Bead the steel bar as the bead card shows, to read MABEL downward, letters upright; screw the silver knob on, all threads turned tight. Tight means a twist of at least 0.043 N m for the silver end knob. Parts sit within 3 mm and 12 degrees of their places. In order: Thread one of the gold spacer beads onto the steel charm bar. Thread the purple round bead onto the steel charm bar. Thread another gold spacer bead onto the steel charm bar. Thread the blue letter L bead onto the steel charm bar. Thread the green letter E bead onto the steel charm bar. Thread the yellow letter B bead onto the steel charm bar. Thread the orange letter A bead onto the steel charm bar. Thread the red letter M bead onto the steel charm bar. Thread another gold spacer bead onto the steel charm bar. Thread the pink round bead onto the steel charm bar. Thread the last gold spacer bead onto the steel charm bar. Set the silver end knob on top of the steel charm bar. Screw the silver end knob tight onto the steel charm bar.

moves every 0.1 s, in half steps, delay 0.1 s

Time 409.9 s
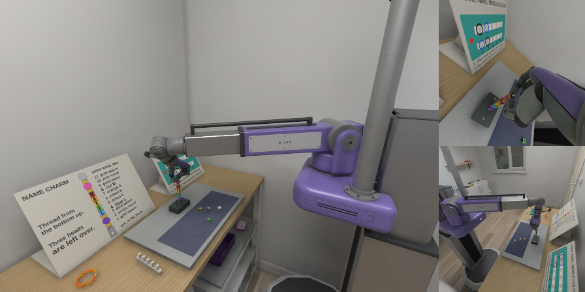C517 R451610464500600500545500589000t517534604i519560604m507535584r492531575l482532568e467558438

Rt500497500i499503501r500499500
Rt500494501i499507501m500501501l500500501
Rt500495501m500501502r500501501l500501502
Rt500497500
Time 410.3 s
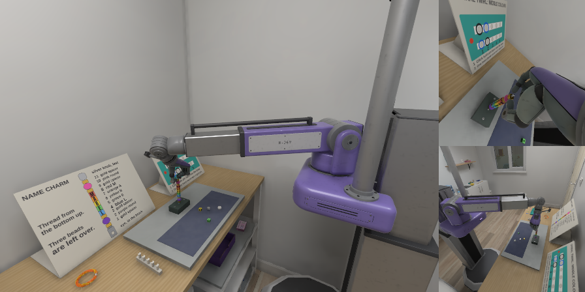C517 R451610464500600500545500589004t517530604i518563605m507535584r492530576l482532568e467558438

Rm500500502r500501501l500501502
Rt500500499
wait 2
R502498501499488502500
R502498501499476502500
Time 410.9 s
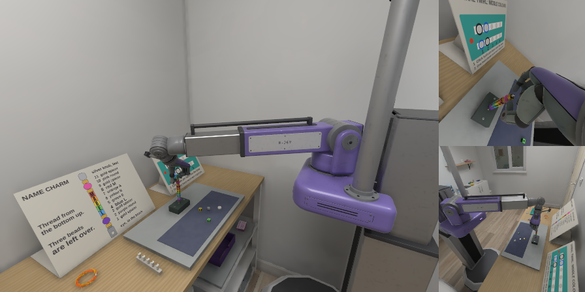C517 R451610464500600500545500589009t518527604i518567605m507536587r492532578l482532570e467558438

R504496501500464500500
R504496501500458500500
R504496501500450500500
R504496501499442502500
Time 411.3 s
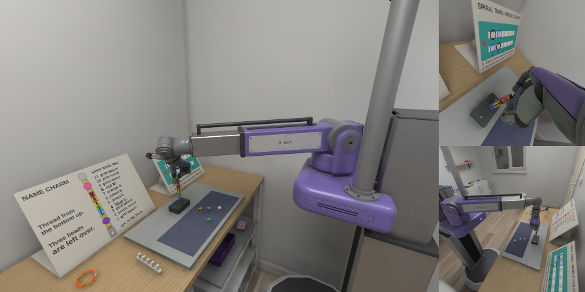C517 R451610465500600500522500597009t518527604i518567605m507536587r492532578l482532570e473558437

R506496502499438502500
R508494503499436502500
R509494503500436500500t500501500i500499500
R509494505500436500500
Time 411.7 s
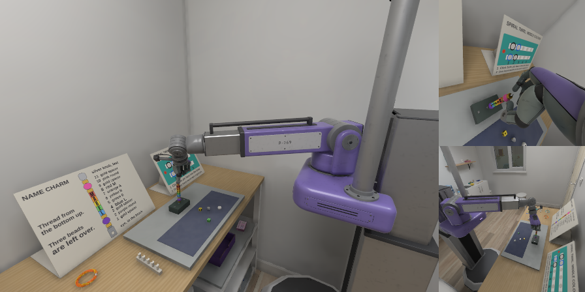C517 R452609465500600500481500598009t518527604i518567605m507536587r492532578l482532570e485557438

R508494507499436502500
R510492508499434502500
R512490508499434502500
R513490511499434502500
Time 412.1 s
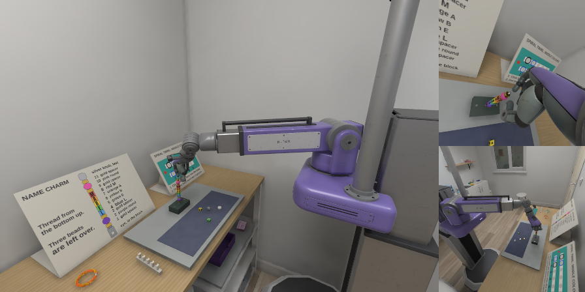C517 R453608466501600500442500582008t518528604i518567605m507536587r492532578l482532570e496556444

R514492513499434502500
R516492514499436502500
R519492517499436502500
R523492520497436501500
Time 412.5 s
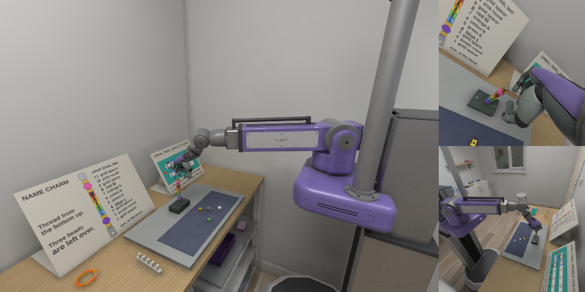C517 R456607468501600501416500554008t518528604i518567605m507536587r492532578l482532570e506555453

R528496522497436501500
R534500524497436501500
R540510524497436501500
R545520522497434501500
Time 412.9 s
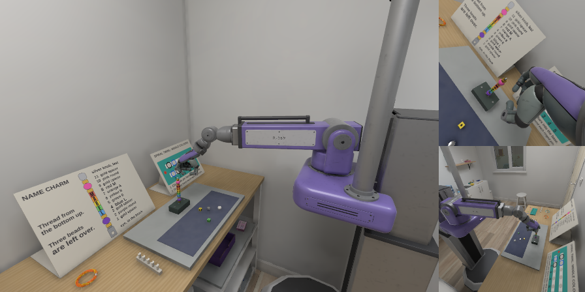C517 R461607472500600500400500509008t518528604i518567605m507536587r492532578l482532570e513555465

R550536515498434499500
R553548506500434500500
R551558492498436499500
R550568479498436499500
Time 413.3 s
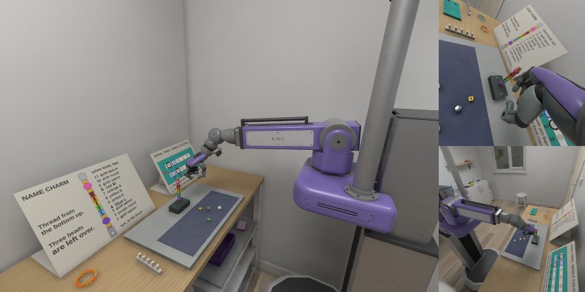C517 R469613474500600501404500471008t518528604i518567605m507536587r492532578l482532570e518560476

R545570469498436499500
R540570463498438499500
R536566462499442497500
R530558462499450497500
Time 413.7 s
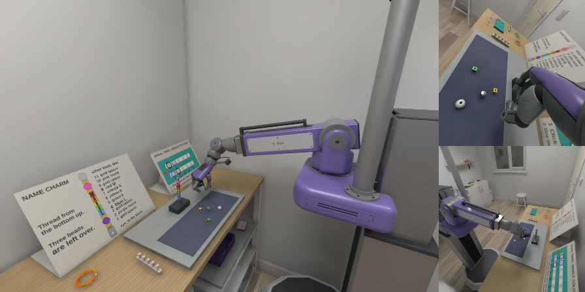C517 R478628468499600500428499431008t518528604i518567605m507536587r492532578l482532570e519571480

R525548464499458497500
R520542467498468499500
R515532475498478499500
R510522484498486499500
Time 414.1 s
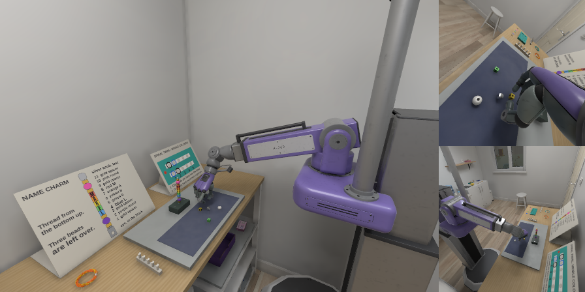C517 R483637461499600500448500415008t518528604i518567605m507536587r492532578l482532570e517579478

R506510494
hold
hold
hold
R502506501
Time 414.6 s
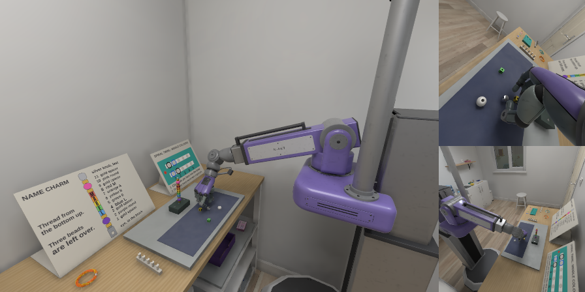C517 R484639460500600499452499412008t518528604i518567605m507536587r492532578l482532570e516582477

R503512499502500501500
R504520499
R506520500
R504518499
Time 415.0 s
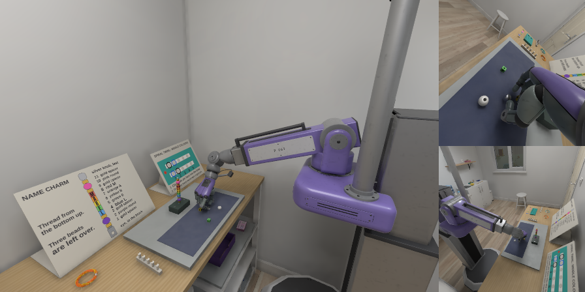C517 R484642459500600500452500412008t518528604i518567605m507536587r492532578l482532570e516583477

R503516499
R502512501
hold
R502500501
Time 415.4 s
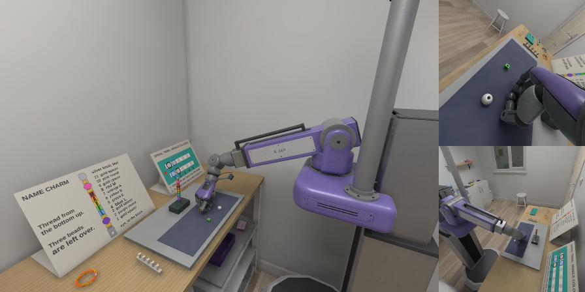C517 R484646459500600500452500412008t518528604i518567605m507536587r492532578l482532570e517586477

hold
R502500501t500503500i500496499
Rt500505500i501495499
Ri501495499
Rt500503500i501495499
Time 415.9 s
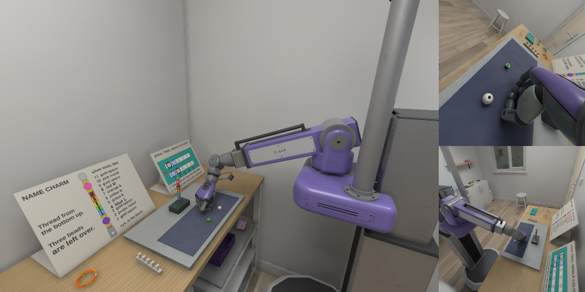C517 R484646459500600500452500412003t518531604i518563605m507536587r492532578l482532570e517587477

Rt500502500i501495499
Rt500498499i500499499
Rt500501498i500498498m500499497r500499497l501499498
Ri500499499m500498496r500499496l501499496
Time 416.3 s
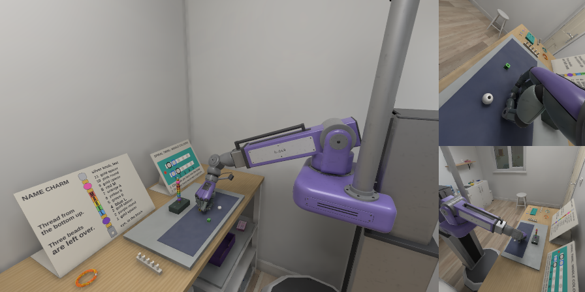C517 R484646459500600500452500412002t517531604i519560604m507536587r492532578l482532570e517587477

Rt500504499i500497499m500498496r500499496
Rm500498496r500499496l501499496
Rm500498496r500499496l501500496
Ri501496498m500499496r500499496
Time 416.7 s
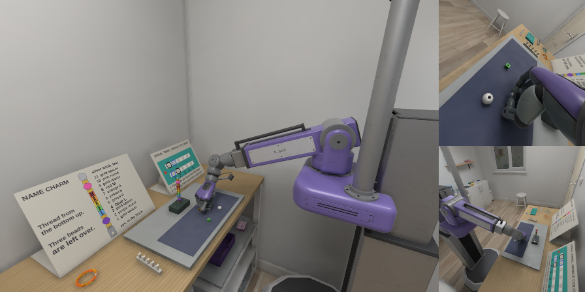C517 R484646459500600500452500412000t518534604i519560604m507533582r492530573l482531565e517587477

Rr500499496l501500498
R502496501
R499486502500498500500m500500497r500500497l501500499
R497472501500492500500
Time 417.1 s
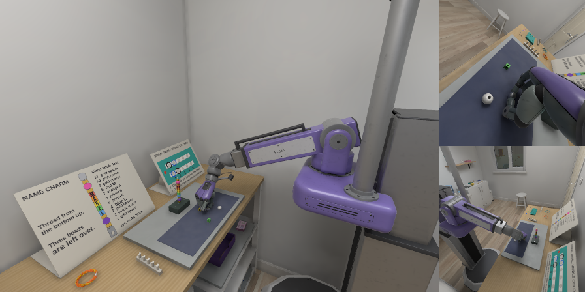C517 R484646459500600500452500412000t518534604i519560604m507533579r492529570l483531562e517587477

R492452504498484499500
R483436507498472499500
R469418510500460500500
R454408512500450500500
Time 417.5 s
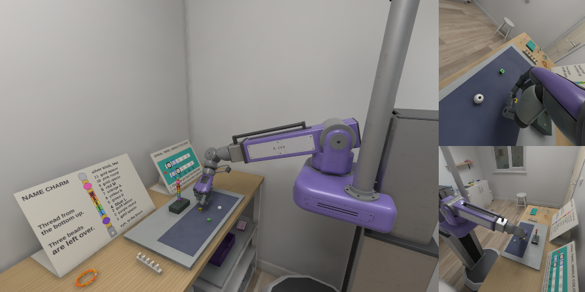C517 R483638460500600500461500408000t518534604i519560604m507533576r492530569l483531561e513580478

R443400512500442500500
R435398511501440498500
R430402507501440498500
R427408504498442499500
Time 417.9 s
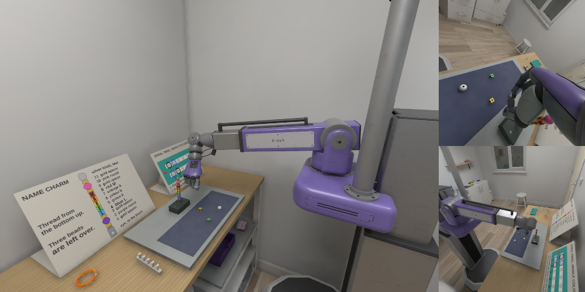C517 R471617462500600500500500400000t518534604i519560604m507533576r492530569l483531561e494566481

R428424505498446499500
R432440506498454499500
R439460506500462500500
R447478507500472500500
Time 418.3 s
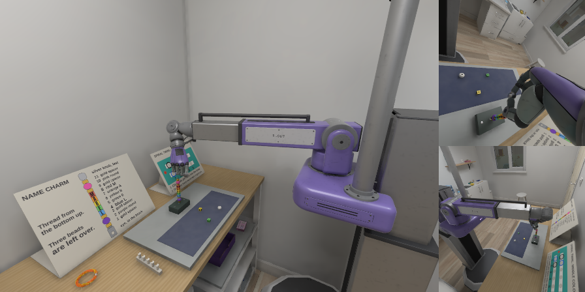C517 R459604463500600500531500405000t518534604i519560604m507533576r492530569l483531561e471554481

R460492505500482500500
R473500503500490500500
R489502502
hold
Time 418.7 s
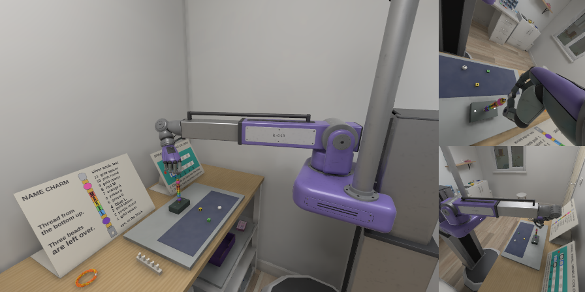C517 R449602464500600500544500410000t518534604i519560604m507533576r492530569l483531561e459552481

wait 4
R504496501
hold
hold
R504498501
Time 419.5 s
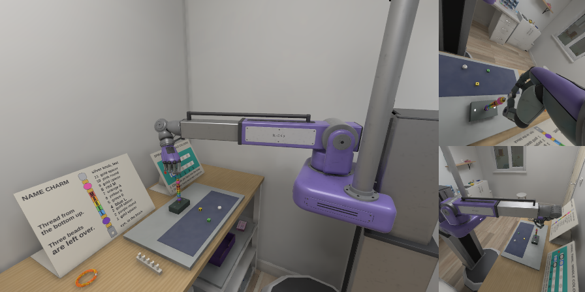C517 R449602464500600500544500410000t518534604i519560604m507533576r492530569l483531561e458552481

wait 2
R504506501
R505514504
R505516504
R505512504
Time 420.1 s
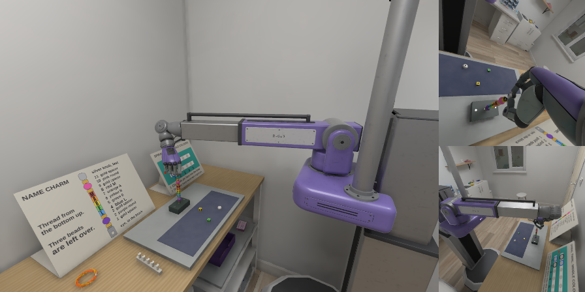C517 R450604464500600500544500410000t518534604i519560604m507533576r492530569l483531561e458553481

R504508501
R504506501
R502506501
R502504501
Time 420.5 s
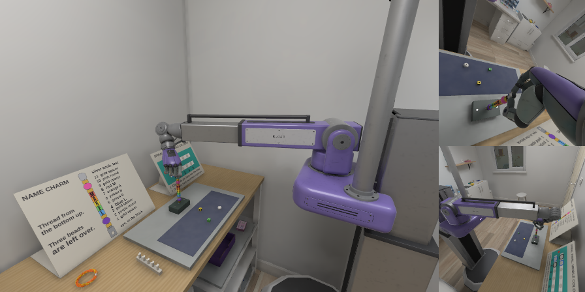C517 R450606464500600500544500410000t518534604i519560604m507533576r492530569l483531561e459555481

R502504501
hold
hold
hold
R502500501500526500500t501503498i501494497m500500499r499500497l501500500
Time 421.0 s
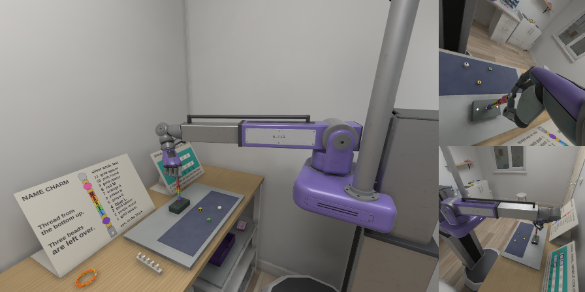C517 R450607464500600500544500410000t518534604i519560604m507533576r492530569l483531561e458556481

R501500503500554500500t501504498i501493497m500500497r500500496l501500498
R502500505500586500500m500500496
R502500505500604500500m500500496r500500496l500500498
R504500506499616502500m500500497
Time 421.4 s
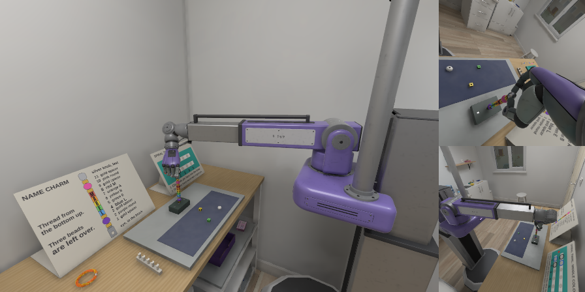C517 R449607464501600500516500401000t518534604i519560604m507533574r492529566l483531559e465556484

R505500504499618502500
R505500504501618503500
R505500504501618503500
R505500504501620503500
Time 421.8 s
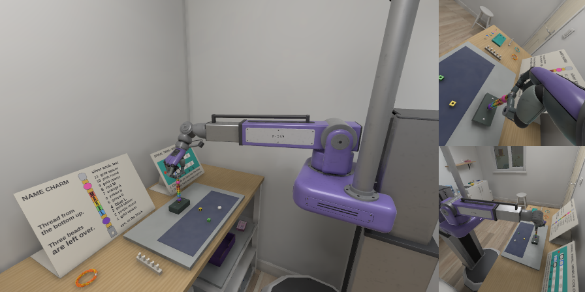C517 R450607465501600500436501423000t518534604i519560604m507533571r492529565l482531558e485555482

R505500504501620503500
R506500502501618503500
R506500500501616503500
R506500500501616503500
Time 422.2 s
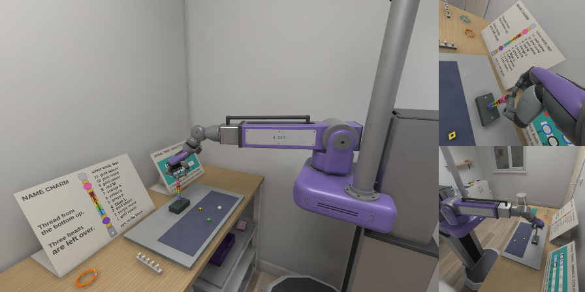C517 R451607466502600499400502491000t518534604i519560604m507533571r492529565l482531558e500555468

R504500499504616501500
R504500499504618501500
R504500499504620501500
R504500499504618501500
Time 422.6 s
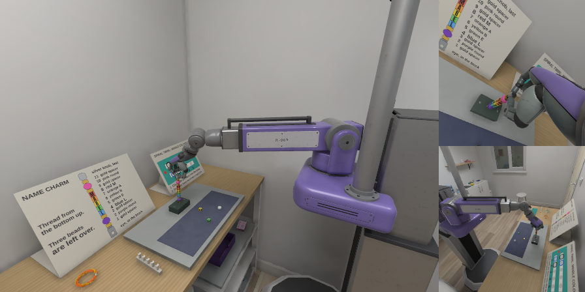C517 R451607465501600499422502563000t518534604i519560604m507533571r492529565l482531558e501555452

R503500499503618499500
R503500499503618499500
R503500499503620499500
R501500496503618499500
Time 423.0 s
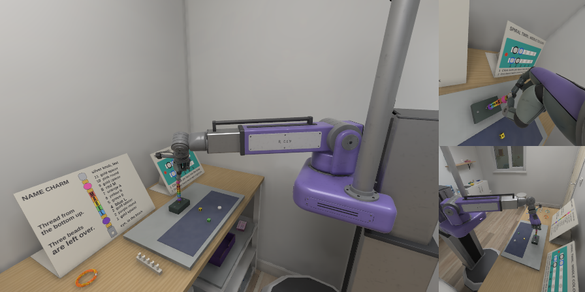C517 R452607465499600499489501599000t518534604i519560604m507533571r492529565l482531558e487555440

R501498496501614498500
R501498496501594496500
R501498498499570496500t500503498i501494497m500500499l501500500
R502500501499538497500t500501499i500498499m500500499
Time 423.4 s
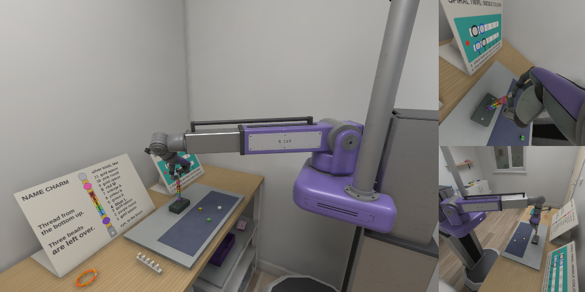C517 R452607464499600500554500584000t518534604i519560604m507533571r492529565l482531558e467555439

Rt500499500i500501500m500500501r500500501l500500501
Rm500500501r500500501l500500501
Rt500498500i500501500r500500499
Ri500501500r500500499
Rt500496501i499503500
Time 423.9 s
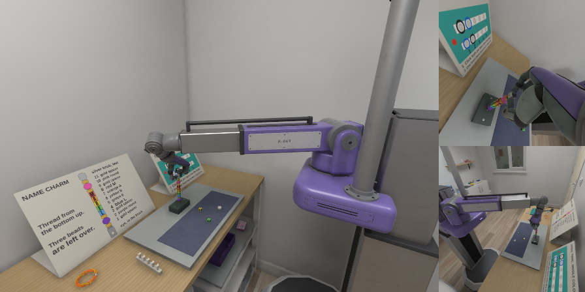C517 R452607464500600500563500578000t518533604i519562605m507533571r492529565l482531558e463556441

R502498501t500495501i499504501
Rt500497500m500500502r500500502l500500502
Rm500500506r499501507l500500505
R502498501500496500500t499500500i500501500m499502509r499501506l500500504
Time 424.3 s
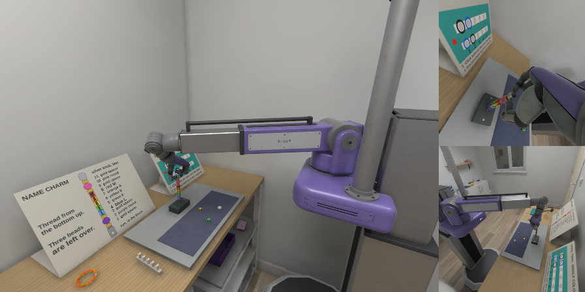C517 R452607464500600500563500578006t519529604i518566605m507533572r492529566l482531559e463556441

R502498501500476500500m499502509r499501506l500501508
R503498503500448500500m500502506r499502504l500501505
R503498503500420500500m500502504r500501503l500502504
R503498503499398502500m500501503r500501503l500501502
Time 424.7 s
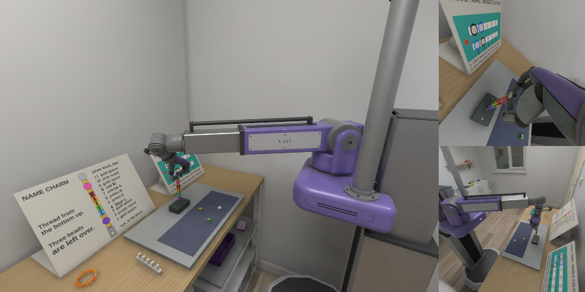C517 R452607464501600499545500589007t518529604i518567605m507535582r491531574l482531566e466556439

R503496503499386502500m500501503l500501502
R502496505501382503500m500501503r500500502
R502496505501382503500l500500502
R502498505499384502500m500501502r500500501
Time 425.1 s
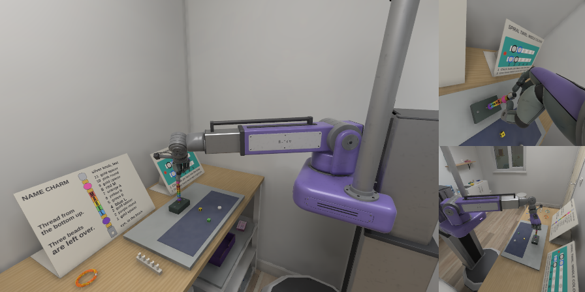C517 R452607465501600500473501596008t518528604i518567605m507536585r491532577l482533568e485555439

R501498504499384502500r500500501l501500503
R499498504499384504500l501500501
R499496504499382504500l500500501
R499496504499384504500
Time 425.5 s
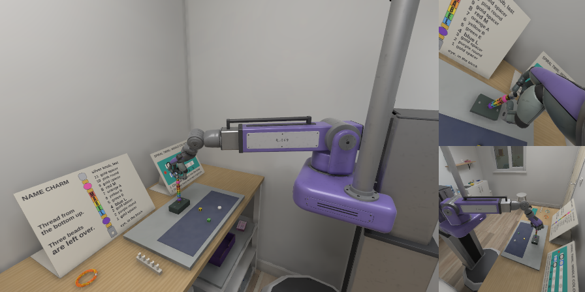C517 R451607465502600500414501550008t518528604i518567605m507537586r491532578l482532570e500555450

R499496504497386503500l500500501
R497496503497386503500
R497496503497384501500
R497496501497382501500
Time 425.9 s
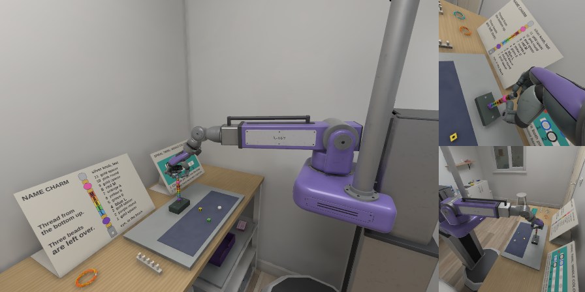C517 R451607465501600501403501478008t518528604i518567605m507537586r491532578l482532570e502555466

R498496499496382501500
R498496499496384501500
R498496499496382499500
R500496500496384499500
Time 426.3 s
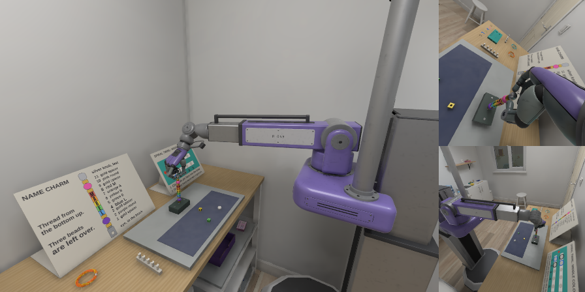C517 R450607465500600501446501416008t518528604i518567605m507537586r491532578l482532571e488556480

R501496498497384497500
R503498499499388497500
R501498498499406497500
R503496499499432497500t500502500i500498500
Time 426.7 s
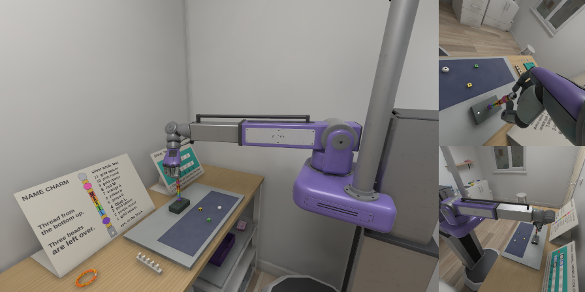C517 R450607465499600501509501400008t518528604i518567605m507537586r491532578l482532571e468556484

R502496501499462497500t500505499i501495499
hold
Rt500504500i501495499
R504498501t500502500i500495499
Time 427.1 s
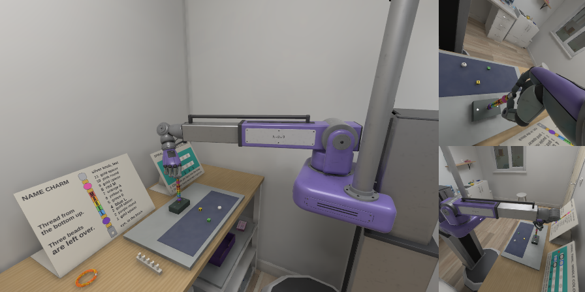C517 R450607464500600500540500408003t518532604i519563605m507537586r491532578l482532571e460556482

Rt500498500i500499500
Rt500500499i500498499m500499499r500499498l501500499
Rt501503497i501496497m500498496r500499496l501499497
Rt501505497i501495497l502499496
Rm500498496r500499496l502499496
Rt500506498i501493497m500498496r500499496l502500496
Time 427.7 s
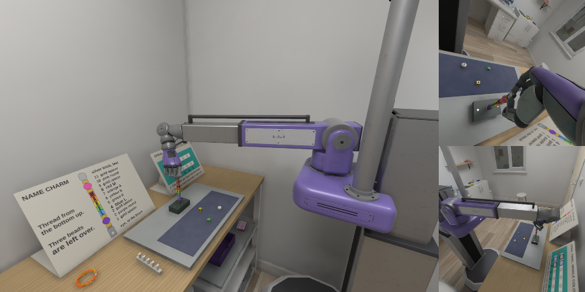C517 R450607464500600500540500408000t518533603i519560604m507535583r492531576l482531568e460556482

Rm500498496r500499496l501499496
Rm500499496r500499496l501499496
Rm500499496r500499496l501499496
R502498501500514500500m500499496r500499496
